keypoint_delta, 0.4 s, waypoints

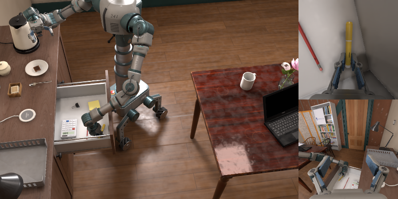R -572 1211 1396, 50 7 -87, -87 3 -50, 96. L -306 1815 1155, 20 97 13, 96 -17 -22, 15. Base. Camera 1834, 1 78 62, 100 -1 0

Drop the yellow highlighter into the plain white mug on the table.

R500500500 L498495501485502503515497496 B500500500
